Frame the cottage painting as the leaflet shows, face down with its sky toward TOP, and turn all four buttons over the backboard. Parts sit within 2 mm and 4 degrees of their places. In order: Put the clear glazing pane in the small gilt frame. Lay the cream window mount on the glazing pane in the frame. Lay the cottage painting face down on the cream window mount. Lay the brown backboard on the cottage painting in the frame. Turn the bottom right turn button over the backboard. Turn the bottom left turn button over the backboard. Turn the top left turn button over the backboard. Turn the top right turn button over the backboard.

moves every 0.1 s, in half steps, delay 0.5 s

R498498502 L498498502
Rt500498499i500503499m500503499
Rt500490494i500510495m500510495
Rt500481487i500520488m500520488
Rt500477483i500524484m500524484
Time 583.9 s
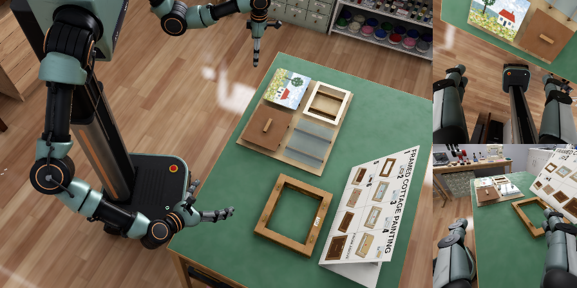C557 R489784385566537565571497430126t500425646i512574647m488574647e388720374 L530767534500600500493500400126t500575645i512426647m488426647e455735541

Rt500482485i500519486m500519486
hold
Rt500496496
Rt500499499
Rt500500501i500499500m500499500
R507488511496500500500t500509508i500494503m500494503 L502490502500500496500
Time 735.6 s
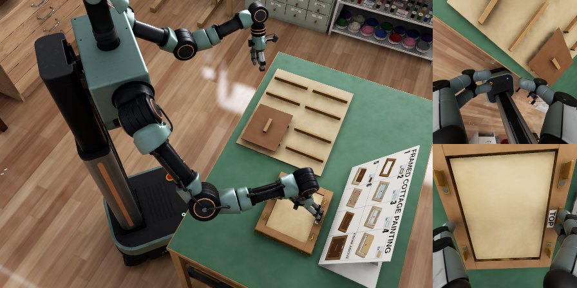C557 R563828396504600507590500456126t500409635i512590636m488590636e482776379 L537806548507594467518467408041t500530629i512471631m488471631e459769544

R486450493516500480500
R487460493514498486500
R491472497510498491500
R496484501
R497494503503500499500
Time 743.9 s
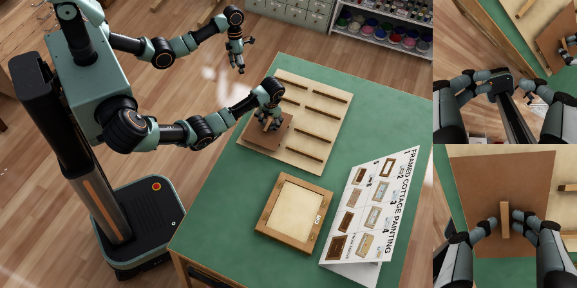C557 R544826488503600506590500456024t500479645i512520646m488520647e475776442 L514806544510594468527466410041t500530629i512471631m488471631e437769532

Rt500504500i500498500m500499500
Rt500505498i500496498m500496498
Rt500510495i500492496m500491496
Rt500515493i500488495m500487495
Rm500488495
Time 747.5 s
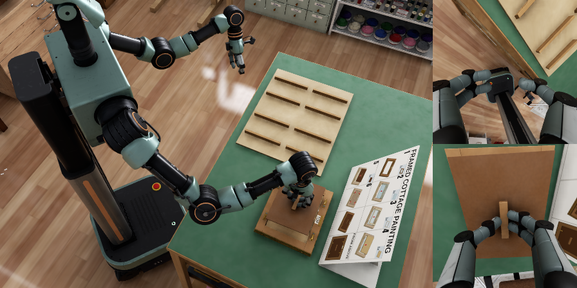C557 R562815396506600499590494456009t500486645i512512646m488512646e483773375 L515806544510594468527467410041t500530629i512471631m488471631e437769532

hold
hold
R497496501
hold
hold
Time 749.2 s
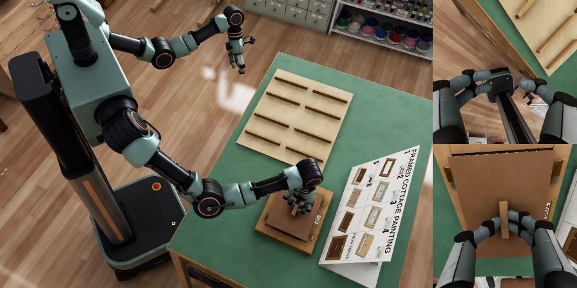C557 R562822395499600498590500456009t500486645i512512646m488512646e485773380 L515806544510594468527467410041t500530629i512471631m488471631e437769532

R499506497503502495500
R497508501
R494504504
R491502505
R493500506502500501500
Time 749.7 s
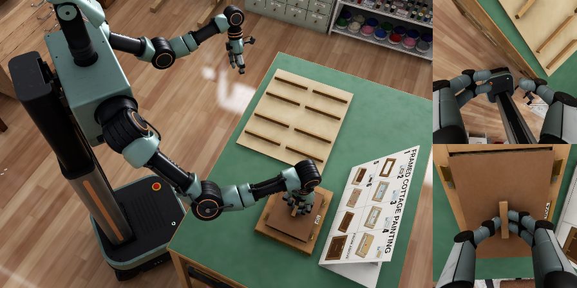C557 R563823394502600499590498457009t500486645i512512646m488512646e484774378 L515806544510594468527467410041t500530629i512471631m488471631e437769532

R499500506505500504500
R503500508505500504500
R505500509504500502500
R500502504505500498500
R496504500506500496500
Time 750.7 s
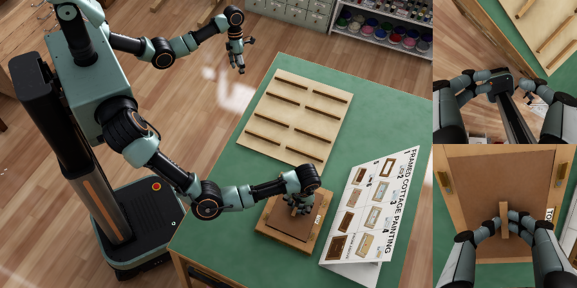C557 R563826396502600504590500456009t500486645i512512646m488512646e484774378 L515806544510594468527467410041t500530629i512471631m488471631e437769532

Rt500508497i500494498m500494498
Rt500501500i500499500m500499500
Rt500498500i500501500m500501500
Rt500497500i500503500m500503500
Rt500497500i500504500m500504500
Rt500492500i500508500m500509500
Rt500485500i500516500m500516500
Rt500478500i500522500m500523500
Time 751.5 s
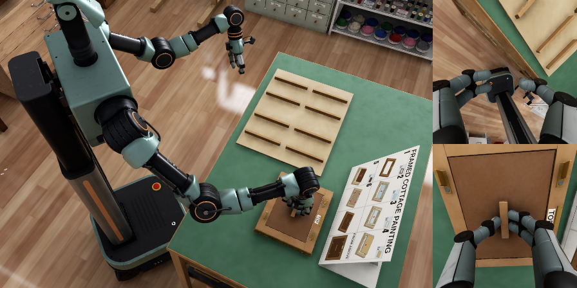C557 R563827396503600506590500456011t500485645i512513647m488513647e483774377 L515806544510594468527467410041t500530629i512471631m488471631e437769532

Rt500474500i500526500m500527500
Rt500477500i500525500m500531499
Rm500527498
Rm500517498
Rm500501500
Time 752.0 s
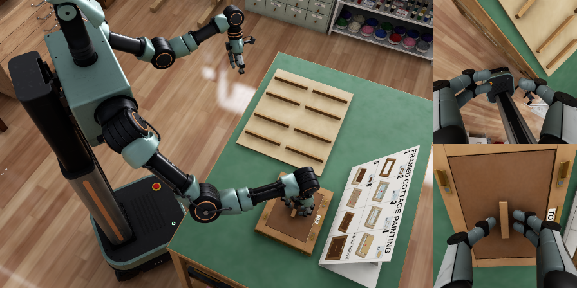C557 R563827396503600506590500456036t500472646i512525647m488525647e483774377 L515806544510594468527467410041t500530629i512471631m488471631e437769532

Rm500493501
R497496501
hold
R497484501
R497464501499500497500
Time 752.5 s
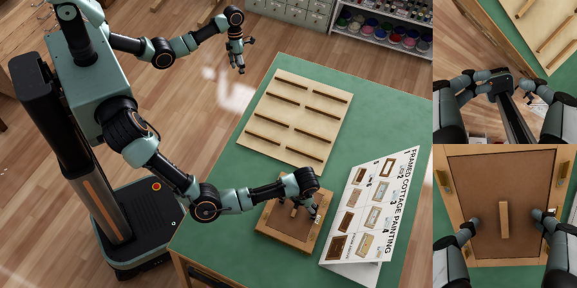C557 R563827396503600506590500456094t500446646i512553647m488562646e483774377 L515806544510594468527467410041t500530629i512471631m488471631e437769532

R497456507500500491500
R492462516499498479500
R490470522498498471500
R489474528500496467500
R489476528500496467500
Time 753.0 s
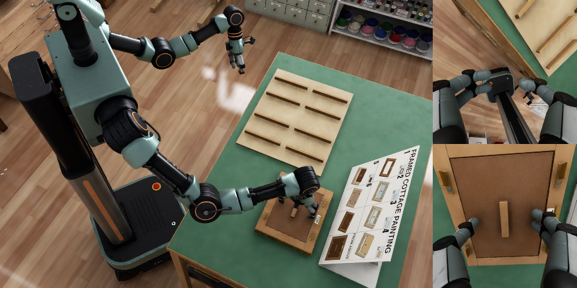C557 R563825396503600506590500456091t500446646i512553647m488554647e483774376 L515806544510594468527467410041t500530629i512471631m488471631e437769532

R491478524501498470500
R492482521501498474500
R493486514500498480500
R495490511500498487500
hold
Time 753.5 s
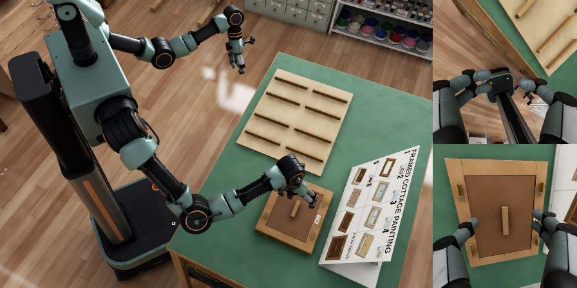C557 R562817401526596505588479458091t500446646i512553647m488554647e476775368 L514806544510594468527466410041t500530629i512471631m488471631e437769532

hold
hold
hold
hold
hold
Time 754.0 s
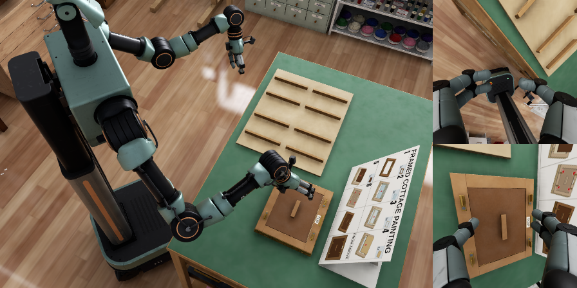C557 R562813405544590506583462459091t500446646i512553647m488554647e469777362 L515806544510594468527467410041t500530629i512471631m488471631e437769532

hold
R482498487495500497500
R463500471488502497500
R443502453481502493500
R430502443476502491500
R423502439473504492500
R424506440475504493500
R445520456482502496500
R476534475490500498500
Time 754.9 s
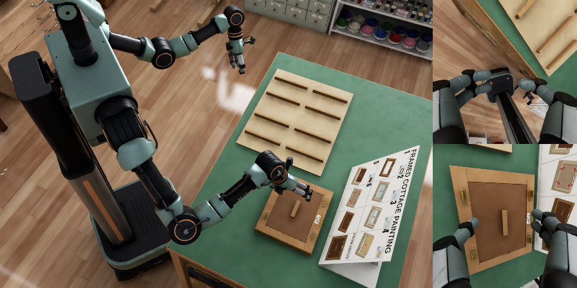C557 R558814402544590502583460461091t500446646i512553647m488554647e466775358 L515807544510594468527466410041t500530629i512471631m488471631e437769532

R507526481
R527508480
R540496486
R539496496
R529498505
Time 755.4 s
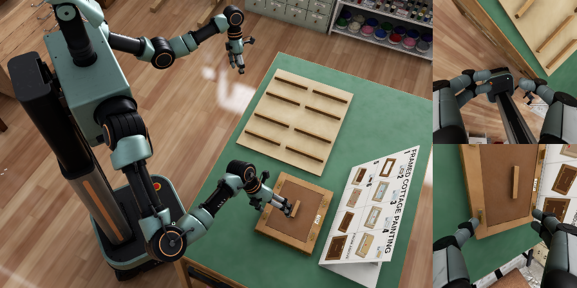C557 R541816387551584482578446469091t500446646i512553647m488554647e457759340 L514806544510594468527466410041t500530629i512471631m488471631e437769532

R517494510
R506476512
R503460517501496498500
R503468541500482500500t500501500
R506484571500470500500
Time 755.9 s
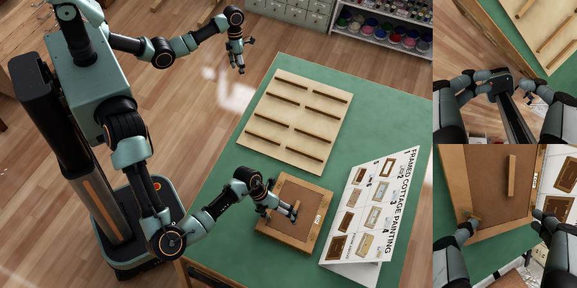C557 R548820383551584480578446470092t500445646i512553647m488554647e457764343 L515806544510594468527467410041t500530629i512471631m488471631e437769532

R507496588500466500500
R508498595501462498500
R511498594501462498500
R509498593500462500500
R509498593500462500500
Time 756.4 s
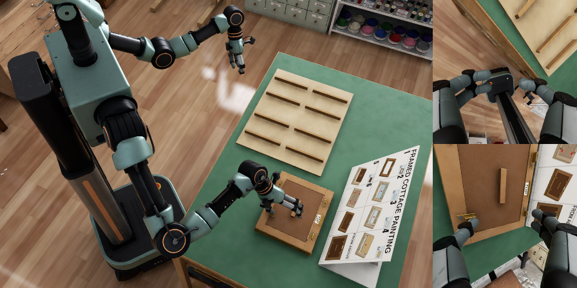C557 R551815389552584483580446475091t500445646i512553647m488554647e460768347 L515806544510594468527467410041t500530629i512471631m488471631e437769532

R509502584501464498500
R509516562501474498500
R508532530500486500500
R520524505
R531508490
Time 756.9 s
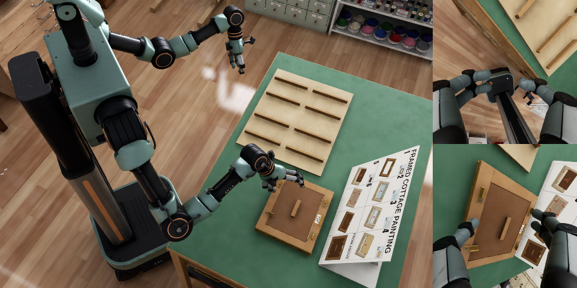C557 R555815414554584502584446503091t500446646i512553647m488554647e460785368 L515806544510594468527467410041t500530629i512471631m488471631e437769532

R533498476
R528496469
R516496470
R504494478
R501480485498498499500t500498500
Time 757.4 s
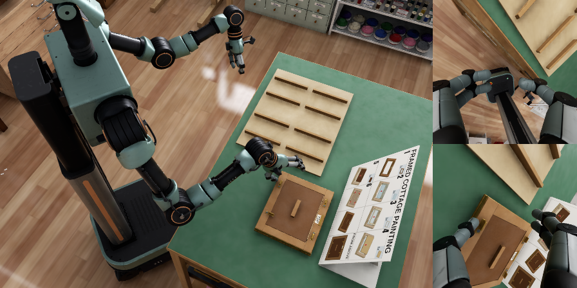C557 R559820427553584512582446519091t500446646i512553647m488554647e461791381 L515806544510594468527466410041t500530629i512471631m488471631e437769532

R507464490501494498500
R533468487502482496500
R560484482503470495500
R574494475503464493500
R579494473506462492500
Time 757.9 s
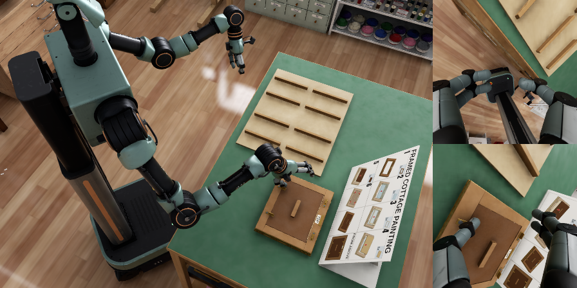C557 R565819421553584513582446519089t500448646i512553647m488554647e465787376 L515806544510594468527466410041t500530629i512471631m488471631e437769532

R580494471506462492500
R575494473504464491500
R567494476504468491500
R555496482503472493500
R547500485503476495500
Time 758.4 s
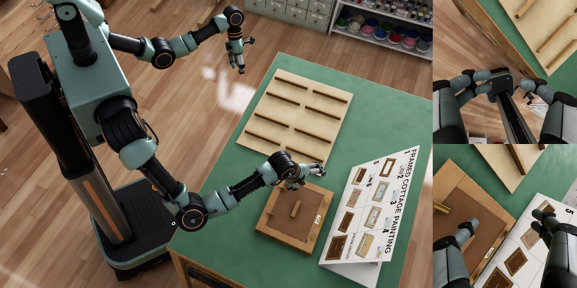C557 R576814416552582524575443533092t500445646i512553647m488554647e473780372 L515806544510594468527467410041t500530629i512471631m488471631e437769532

R534518489500482496500
R512532499500490496500
R487522509
R466504515
R453498511
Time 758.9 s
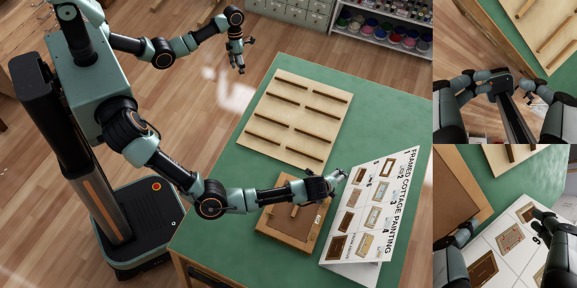C557 R596814410546577544557436551092t500445646i512553647m488554647e489769379 L515806544510594468527467410041t500530629i512471631m488471631e437769532

R452498504
R464498496
R479494492
R488480488
R492466481499500502500t500497499
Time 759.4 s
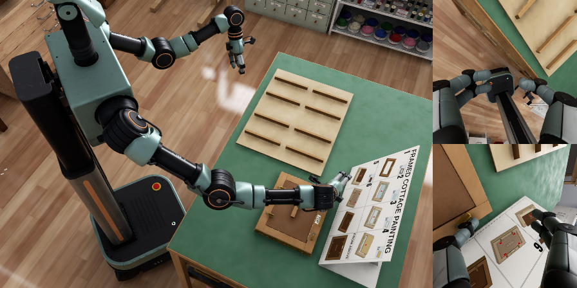C557 R598818410544575549551434556091t500445646i512553647m488554647e492766382 L515807544510594468527467410041t500530629i512471631m488471631e437769532

R490472451496498505500t500497499
R487488419493498506500t500499500
R485498400492500507500
R485500396491500509500t500501500
R484500397490500506500
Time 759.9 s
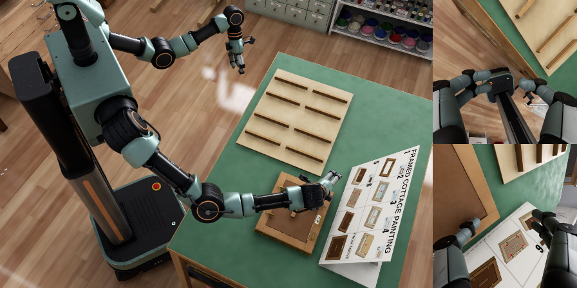C557 R591817410545575548551434556089t500447646i512553647m488554647e485771375 L515807544510594468527466410041t500530629i512471631m488471631e437769532

R484504406490500506500
R487522439
R487532472496500503500
R475524497
R462506511
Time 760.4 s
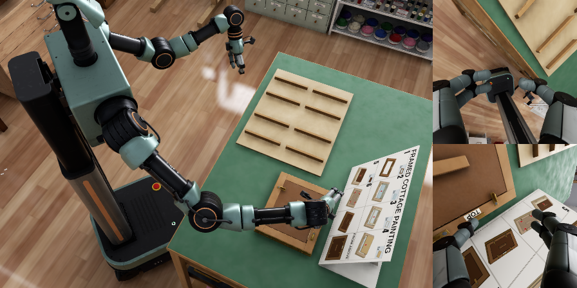C557 R588814389540581544554441559092t500445645i512553647m488554647e484764365 L515806544510594468527467410041t500530629i512471631m488471631e437769532

R460496523
R465496532t500499500
R479496530
R492496523
R498498513
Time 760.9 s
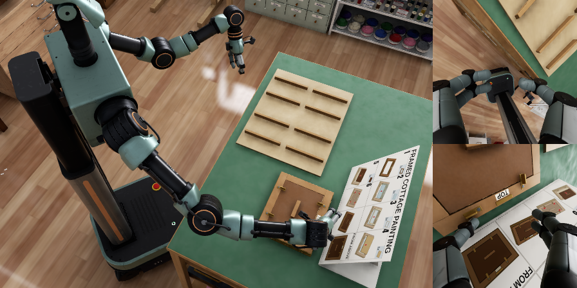C557 R584820375536584540556446562091t500446645i512553647m488554647e483762361 L515807544510594468527467410041t500530629i512471631m488471631e437769532

hold
Rt500501501
Rt500502501
R496492503
R496472503
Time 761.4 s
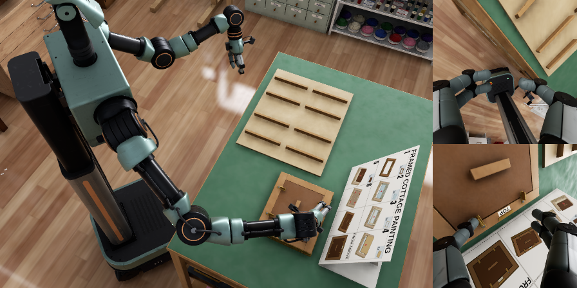C557 R577820381537584540556446562092t500445645i512554647m488554647e476764355 L514806544510594468527466410041t500530629i512471631m488471631e437769532

R496454505502504501500t500503500
R488456516501512507500
R478470527500522513500t500501500
R475486535500528518500t500499500
R474498536500530518500
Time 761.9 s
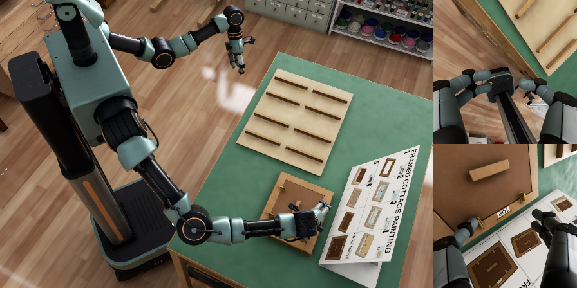C557 R577820381536584540556446562093t500444646i512554647m488554647e476764355 L515806544510594468527467410041t500530629i512471631m488471631e437769532

R477500535501532516500
R477498531502534514500
R477494531501534512500
R477492529499534511500
R478492527500536509500
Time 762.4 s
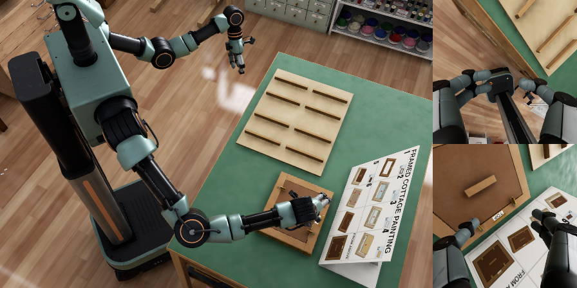C557 R574812387534587535569451553091t500446646i512553647m488554647e475761352 L514806544510594468527467410041t500530629i512471631m488471631e437769532

R482490525502536505500
R483488523503536504500
R482488520503536504500
R482486520504536502500
R484484519504536502500
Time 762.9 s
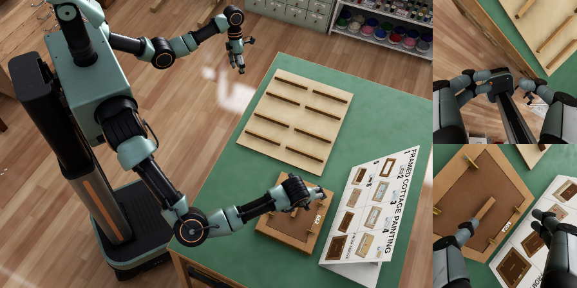C557 R569812395533591526588461528091t500445646i512553647m488554647e474765355 L515806544510594468527467410041t500530629i512471631m488471631e437769532

R485482517504536500500
R486482516504534497500
R487482514504532495500
R490484513506528496500
R491488509504522497500
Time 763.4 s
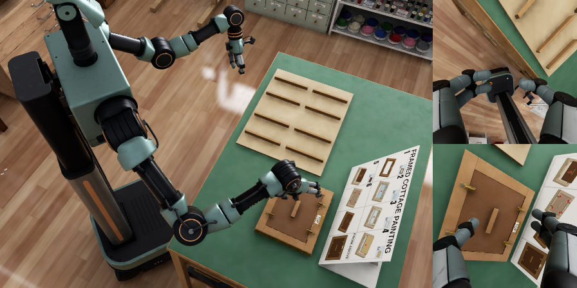C557 R565809401536592516593464496091t500445646i512553647m488554647e473769356 L515806544510594468527467410041t500530629i512471631m488471631e437769532

R493490506503516499500
hold
R497496501500502500500
hold
hold
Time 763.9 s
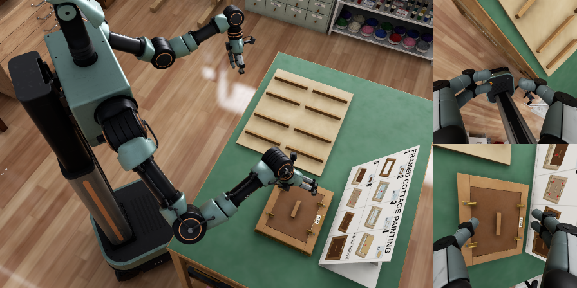C557 R562805404542590508586463466091t500445646i512554647m488554647e472772359 L515806544510594468527467410041t500530629i512471631m488471631e437769532

hold
hold
hold
hold
hold
